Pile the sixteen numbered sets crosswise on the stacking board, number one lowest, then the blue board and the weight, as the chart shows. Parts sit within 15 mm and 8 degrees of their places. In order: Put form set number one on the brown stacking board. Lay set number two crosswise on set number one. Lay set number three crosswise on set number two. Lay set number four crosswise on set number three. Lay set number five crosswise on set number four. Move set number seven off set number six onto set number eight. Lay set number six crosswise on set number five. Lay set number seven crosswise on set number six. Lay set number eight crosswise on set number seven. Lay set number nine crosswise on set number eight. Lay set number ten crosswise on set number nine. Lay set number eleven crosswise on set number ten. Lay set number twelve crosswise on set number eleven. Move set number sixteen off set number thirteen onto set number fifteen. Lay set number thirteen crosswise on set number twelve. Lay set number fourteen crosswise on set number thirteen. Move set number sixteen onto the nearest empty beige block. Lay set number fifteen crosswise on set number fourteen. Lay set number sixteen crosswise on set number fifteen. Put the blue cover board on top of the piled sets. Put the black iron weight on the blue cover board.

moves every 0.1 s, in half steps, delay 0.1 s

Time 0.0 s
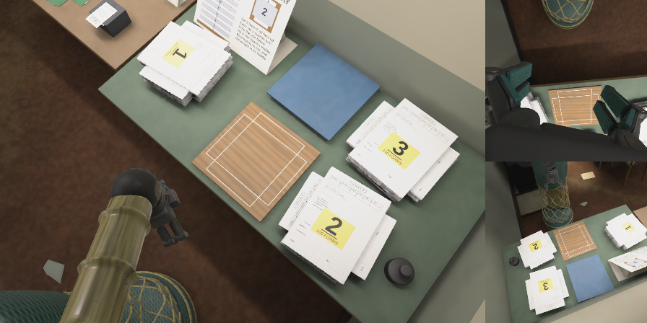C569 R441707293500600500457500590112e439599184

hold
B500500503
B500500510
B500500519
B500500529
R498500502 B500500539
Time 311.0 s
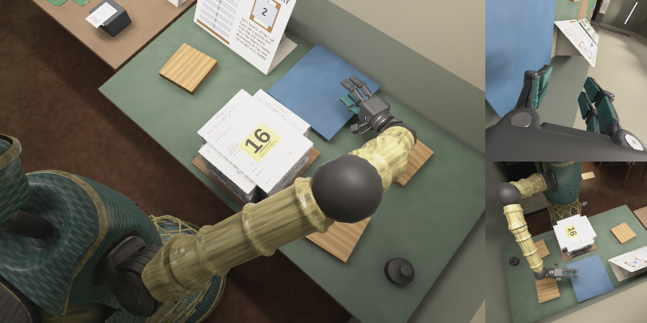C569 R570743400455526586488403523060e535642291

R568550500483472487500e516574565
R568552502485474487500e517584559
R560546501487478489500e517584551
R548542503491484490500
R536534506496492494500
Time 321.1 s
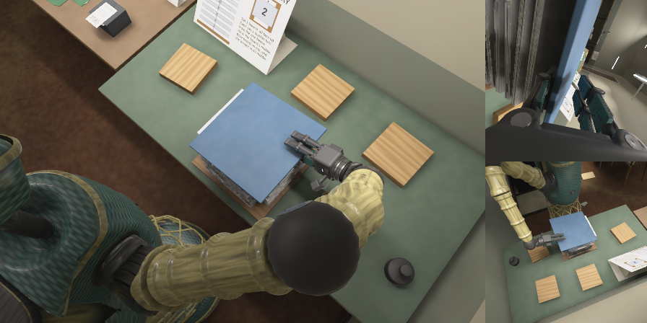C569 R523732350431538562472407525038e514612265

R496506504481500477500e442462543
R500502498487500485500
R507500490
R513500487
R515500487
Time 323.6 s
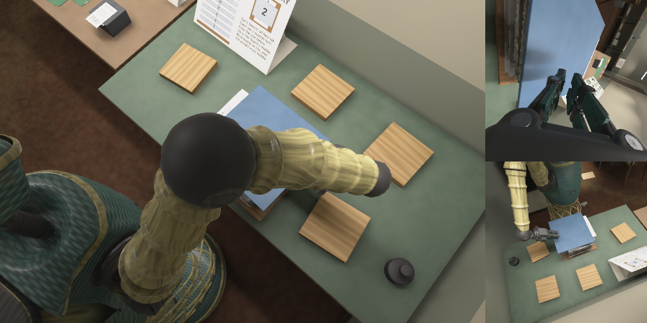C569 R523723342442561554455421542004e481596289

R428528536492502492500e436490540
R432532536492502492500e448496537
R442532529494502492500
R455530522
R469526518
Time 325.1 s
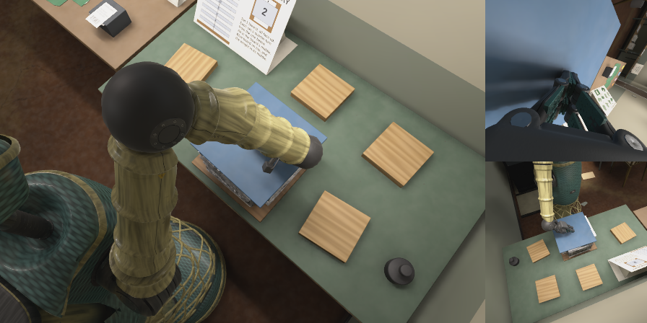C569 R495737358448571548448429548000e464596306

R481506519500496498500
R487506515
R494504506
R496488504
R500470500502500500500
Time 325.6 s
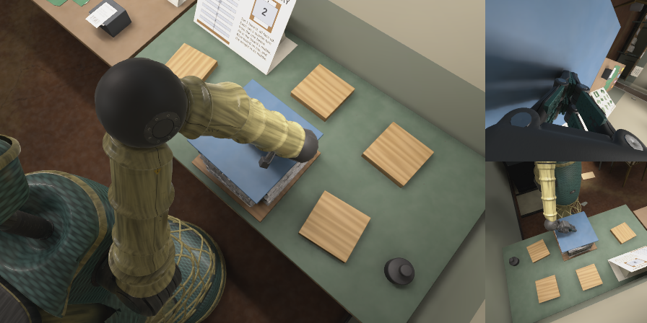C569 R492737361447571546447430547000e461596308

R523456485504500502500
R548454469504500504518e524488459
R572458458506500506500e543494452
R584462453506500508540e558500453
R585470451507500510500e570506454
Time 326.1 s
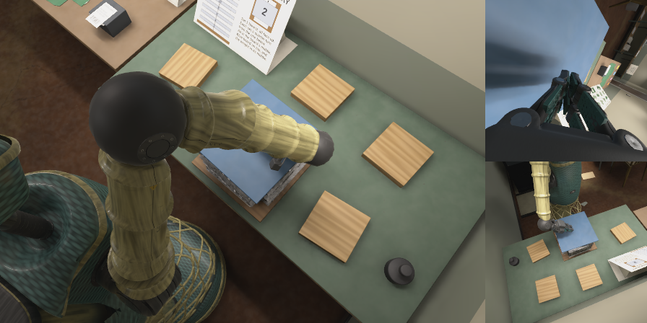C569 R502727356446568549449427545012e464593299

R585478451509500512523e580514456
R589490451509500512500e586522459
R590500455509500510500e586526463
R574510466506500508500e579530472
R559518475506500506500
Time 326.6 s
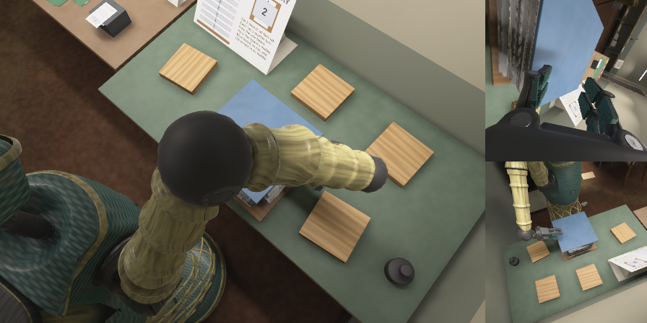C569 R523722343440560554456420540060e485597288

R541526484504500504500
R528528492
R514518499
R502504502500500500500
R496498500
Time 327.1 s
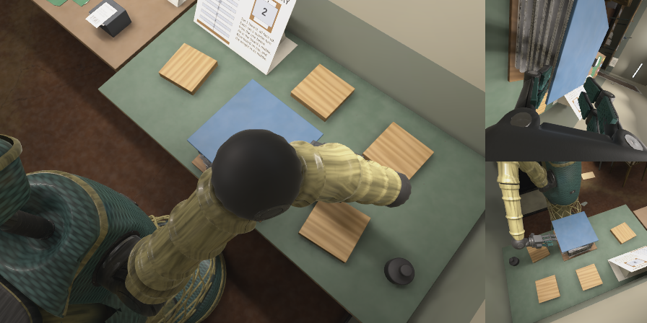C569 R537728338438555556459416536060e498604286

hold
B500500499
B500500491
B500500475
R500498496 B500500459
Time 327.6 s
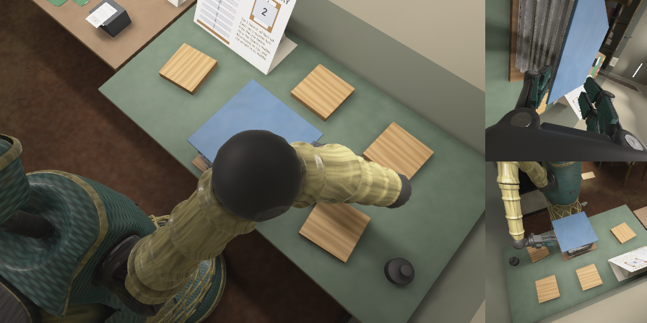C569 R537728338438555556459416537060e498604284

R502498494 B500500446
R502500496 B500500437
B500500434
B500500437
B500500445
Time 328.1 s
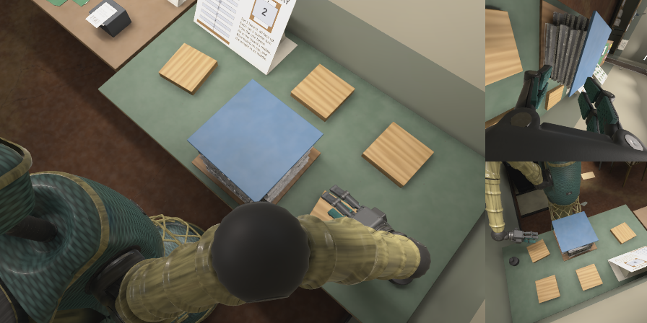C569 R548728301451555568468416544060e498604259

B500500457
B500500473
R498500504
R498500508
hold
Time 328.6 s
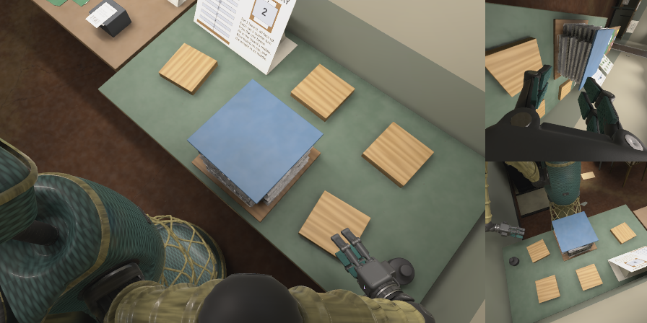C569 R550728277461554574474416548060e495604242

hold
hold
R529498486490502495500
R557496473479504489513
R569500472471506486500e497502550
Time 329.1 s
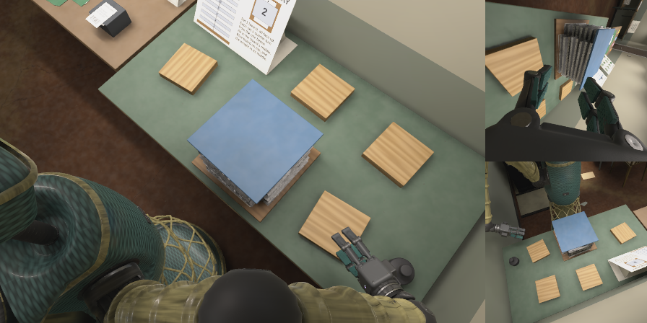C569 R552728277462557573473418551060e495604244

R567508476469506484523e497506558
R563514481467508484500e500510568
R561520485467508484514
R559522489467506484500
R555526489467506486514
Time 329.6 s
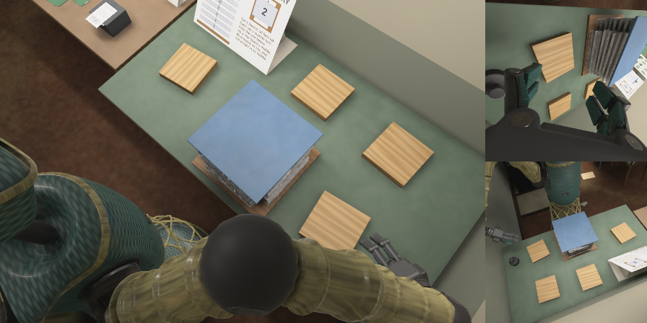C569 R570731271475580555467440573096e495606260

R554530491467508486500e504528580
R553534489465508484505e506534578
R554540491465508486500
R554544495467506486500
R554552493467506486500
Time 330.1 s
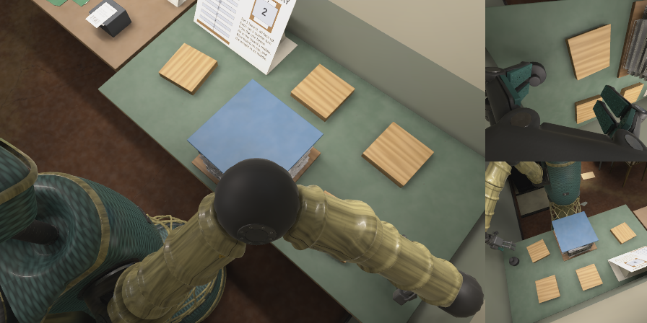C569 R585740267489595529466469589112e498615282

R554558491467506486500e520564579
R546558492471506490500e522562565
R536552490477506491500e521556549
R526544493486502495500
R520534497494500496500
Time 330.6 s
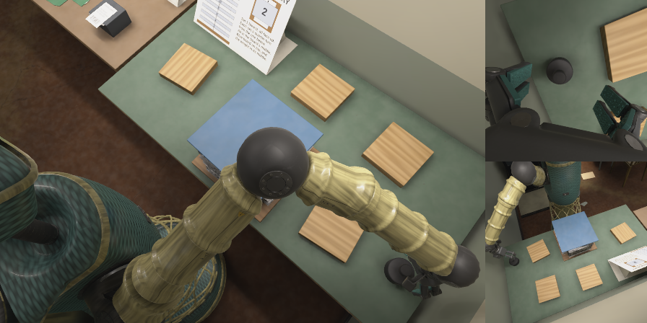C569 R598753265498600504469495595112e504632300

R510520497
hold
hold
hold
R498532496
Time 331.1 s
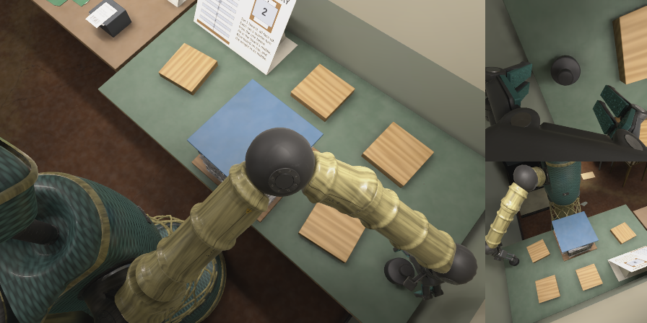C569 R601759264500600500469500595112e507636301

R498568492e528528494
R498584494e534534492
R500578498e532536494
R498568500e526534499
R498554500e522528499
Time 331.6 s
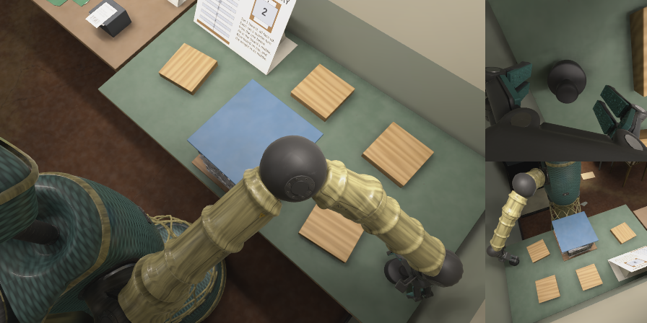C569 R601775263500600500469500595112e513643300

R498540500e516520497
R498526500e510512497
R498512500e504506498
hold
hold
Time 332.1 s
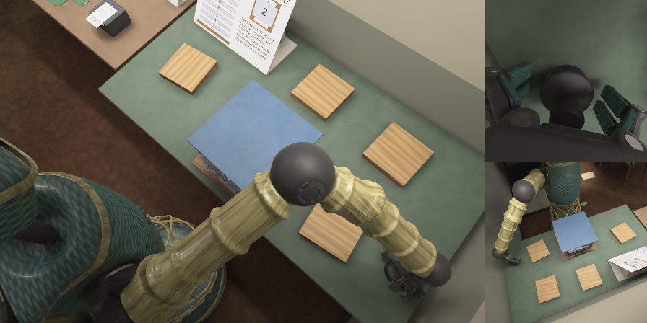C569 R601785263500600500469500595112e517648300

R500498500500500500460
R500498500500500500460
R500498500500500500460
R498498502500500500468
R500500498
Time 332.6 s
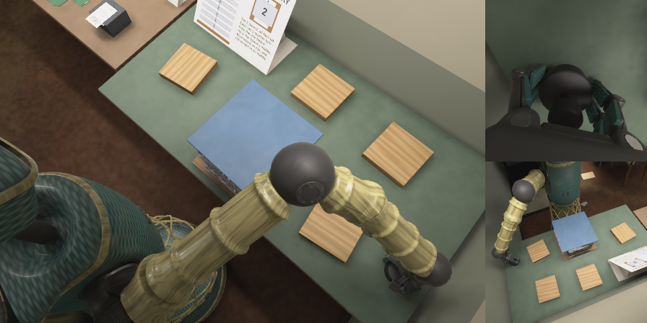C569 R601785263500600500469500595078e517648300

hold
R500498498
R500488498
R500474500
R498450502e480474505
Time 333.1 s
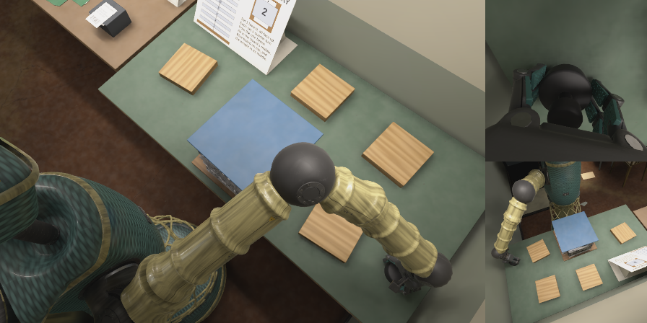C569 R601785263500600500469500595078e517648300

R496424502e472460502
R496402502e466456504
R498406502e468460504
R500440502e480474501
R498476502e494492498
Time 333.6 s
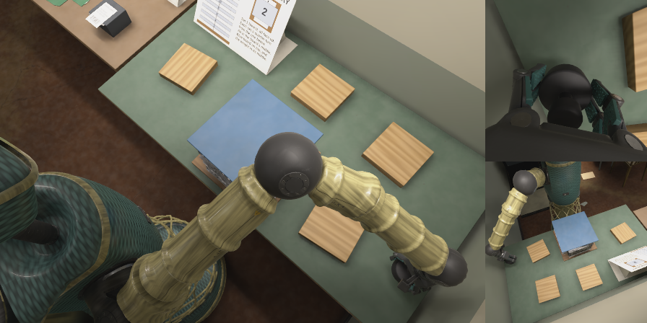C569 R601768263500600500469500595078e510640301

R498490500e498498498
Re500498498
hold
hold
R496486500
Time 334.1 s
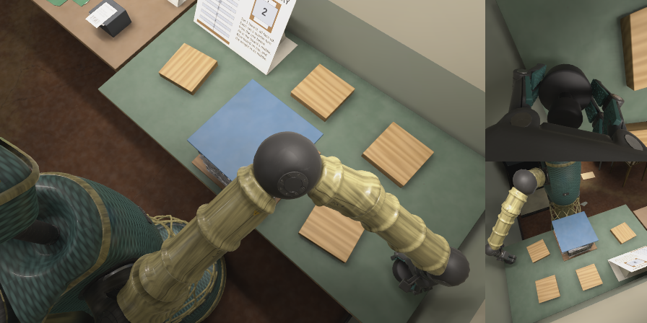C569 R601767263500600500469500595078e510639301

R496486498
hold
hold
R498486500
hold
R492476502
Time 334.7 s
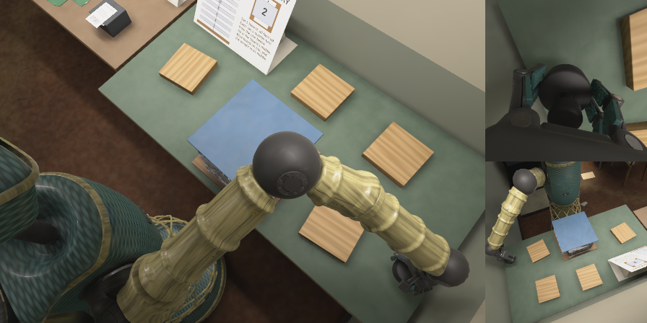C569 R601766263500600500469500595078e509639301

R476446509500496498500e470468504
R463414516500490498500e448446505
R451394521500486498500e432438508
R445392521500484498500e426438508
R445398523500484500500e422440508
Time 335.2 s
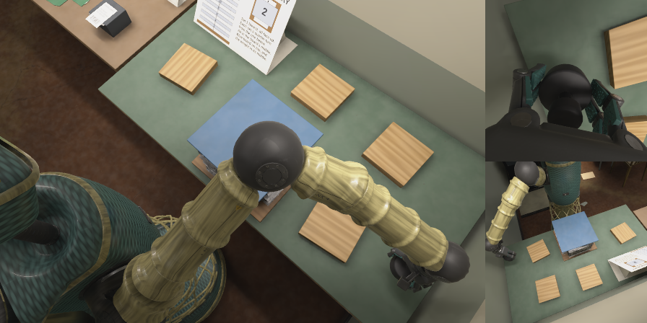C569 R594753266500600500463500593078e499629303

R443400523500482500500e420444506
R439400525500480500500e416446505
R435400528500480500500e412448503
R432404530500482500500e410452503
R430416530500484500500e412452495
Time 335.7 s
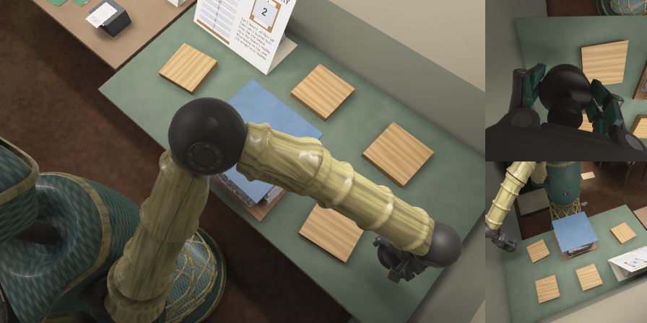C569 R579728272500600500448500585078e477614305

R430432530500486500500e418446470
R441452523500490500500e436450457
R469472514500494500500e466472472
Re493492488
R500492504
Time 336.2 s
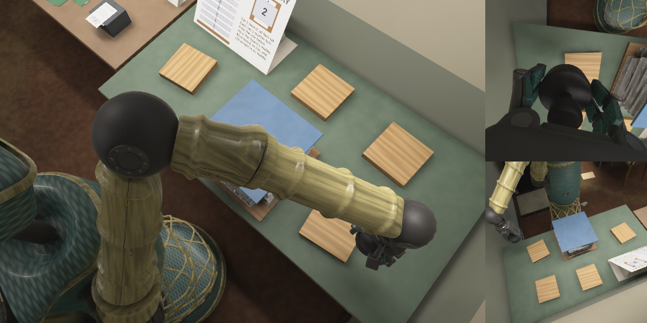C569 R564714278501600500439501579078e458602300

hold
hold
R496488498
Re503490478
Re504480458
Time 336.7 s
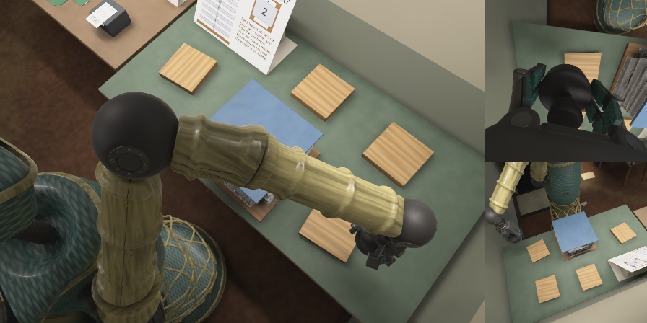C569 R564715278500600500439500579078e458602299

Re505474442
Re504470436
R496486502e504470434
Re504470434
R498486498
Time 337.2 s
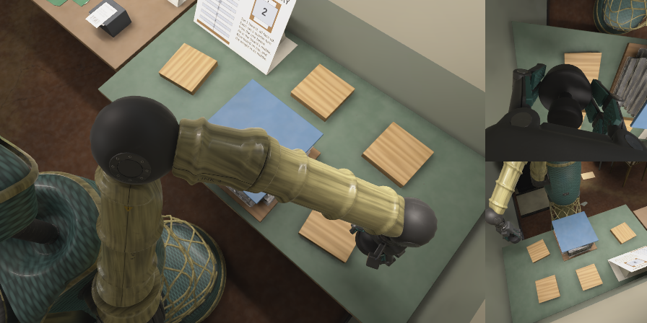C569 R564715279500600499439501579078e459599293

R498488502
hold
R496488502
B497500506
B492500517
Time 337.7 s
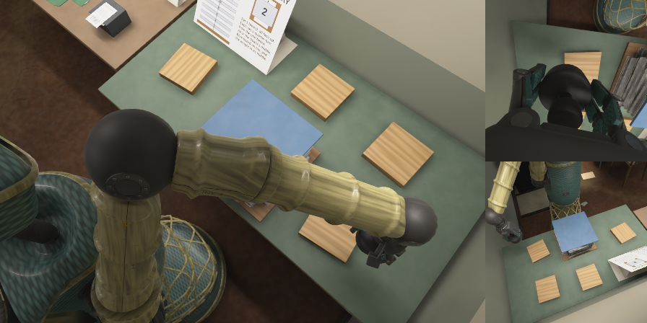C569 R564715279500600500439500579078e459598291

B488500529
R492486504 B483499541
R494488504 B478499552
B474499560
R496488500 B471498566
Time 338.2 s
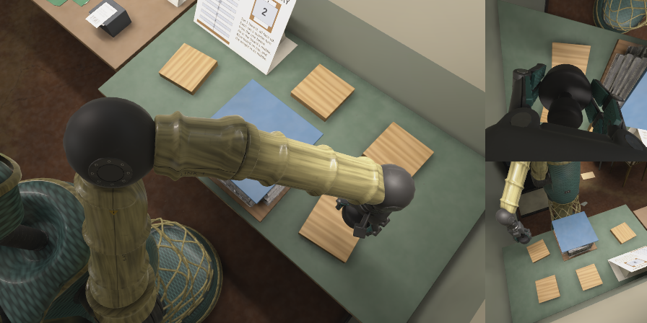C569 R556715298500600500429500571078e450598296

B469498572
R496488502 B467498574
B467498576
B467498576
B469498571
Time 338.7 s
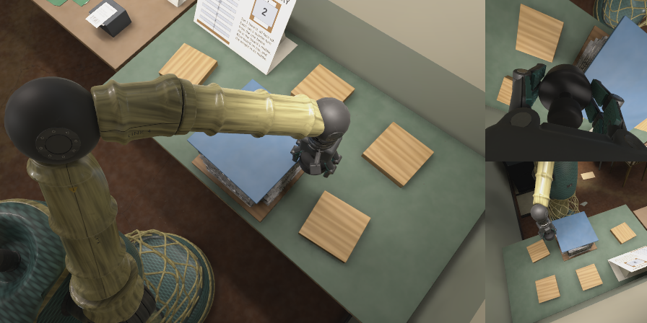C569 R530715335500600500413500549078e428598304

R498488498 B471498566
B474498559
B478499550
R500490496 B483499539
B488499529
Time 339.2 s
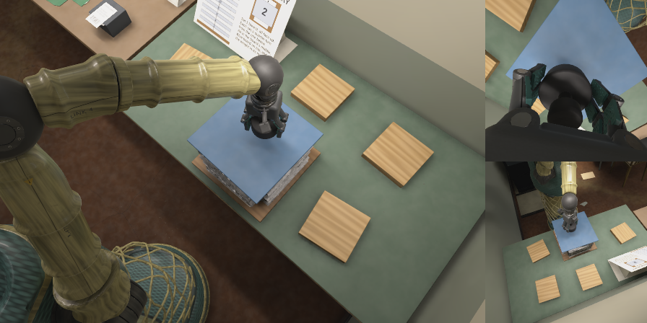C569 R499715359501600500404501526078e408598306

R502490498 B493499517
R502488498
hold
R500490498
hold
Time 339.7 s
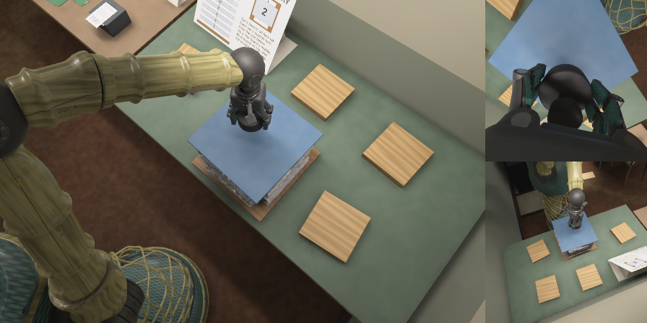C569 R492715364500600500402500521078e404598305

hold
hold
hold
R500510496e493512520
R500530494e488524539
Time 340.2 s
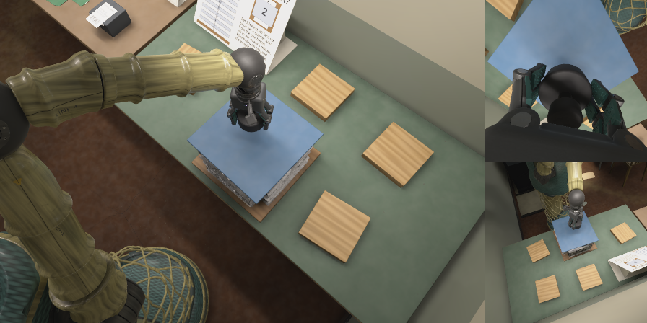C569 R492715364500600500402500521078e404598305

R500538496e496522532
R500528498e505512518
R498510494e506504506
Re502500500
R496486498
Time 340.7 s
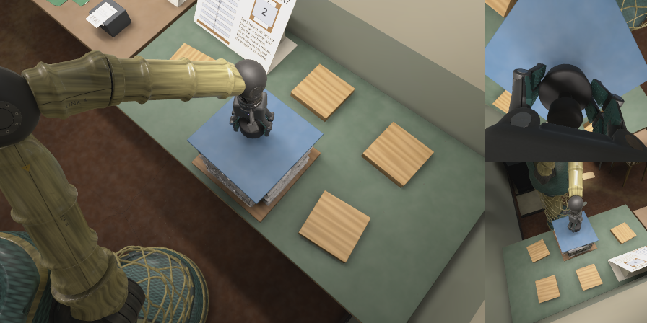C569 R492725363500600500402500521078e403602312

hold
hold
hold
R498490500
R498492500
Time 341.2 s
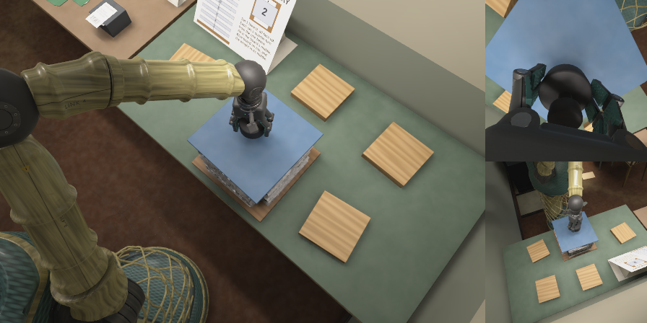C569 R492725363500600500402500521078e403602312

hold
hold
hold
R499514490e512502503
R501538484e523506509
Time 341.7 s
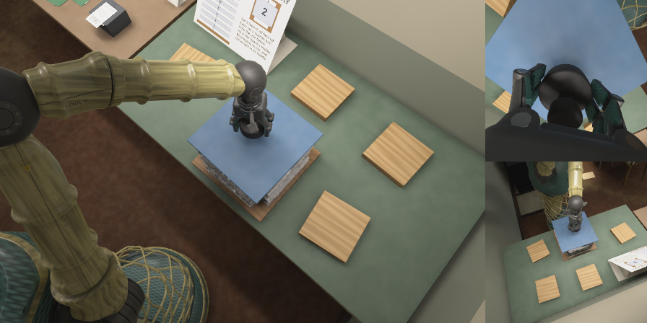C569 R492725363500600500402500521078e403603312

R501538488e521508511
R500522494e512508507
R496508496e508506506
R496500498e506504504
R498494498e504500500
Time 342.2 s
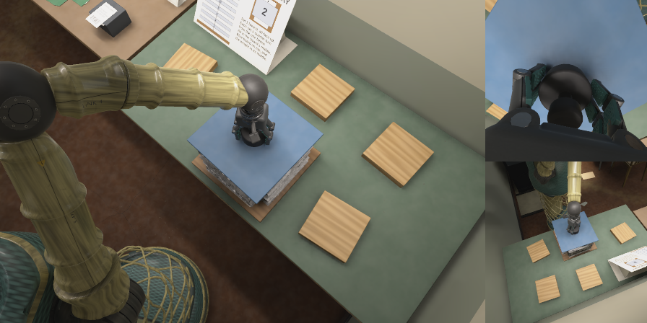C569 R493735361500600500402500521078e408605315

Re502500498
hold
hold
hold
hold
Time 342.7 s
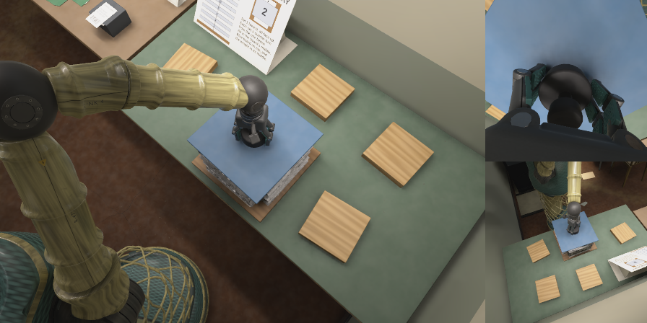C569 R493736361500600500402500521078e408605316

R498498498500500500534
hold
hold
hold
hold
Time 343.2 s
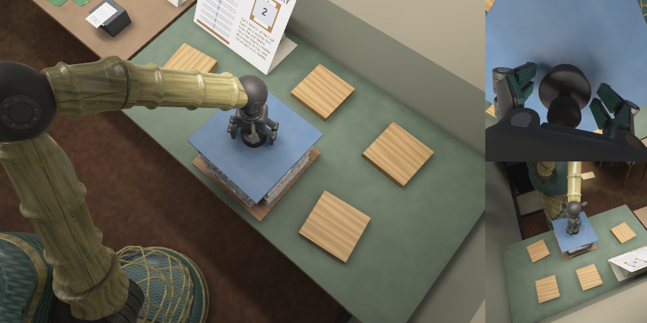C569 R493736361500600500402500521111e408604316

hold
R498490500
R498470500e489492485
R498446500e481486475
R500424498e472482471
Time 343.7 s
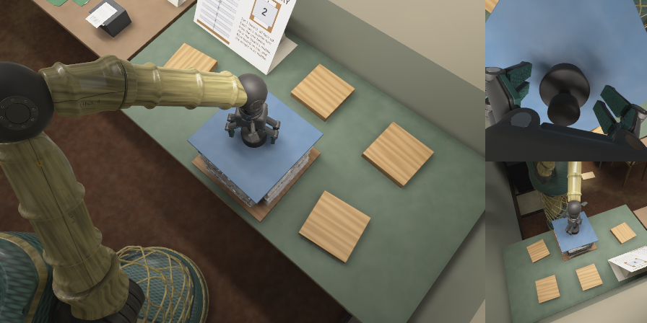C569 R493733361500600500402500521112e407604314

R500408498e466480468
R498402500e466480466
R515416481
R543444448e495492488
R564466424e502504508
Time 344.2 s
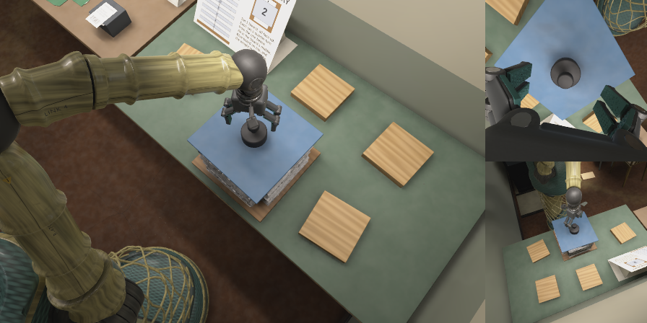C569 R494710359500600500402500521112e400599306

R570472420e509508514
R570470420e513510517
R568470418e517514525
R553478437e513514525
R526490471e505510518
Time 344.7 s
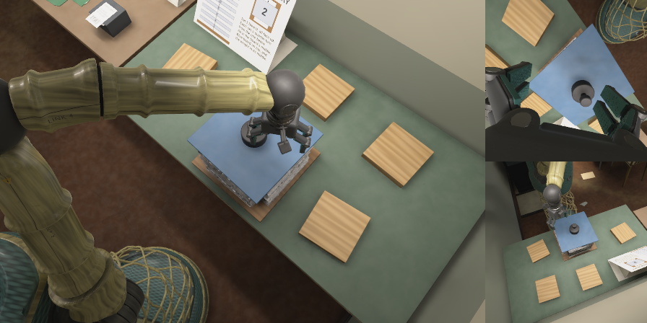C569 R512701338500600501402499521112e403600309

hold
R498500500
hold
hold
hold
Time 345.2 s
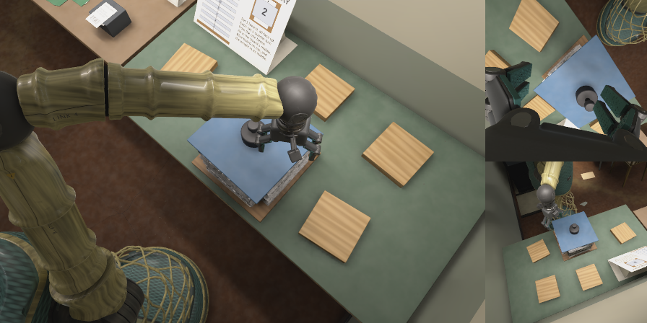C569 R515700334500600500402500521112e404601311

R500502502
hold
hold
hold
hold
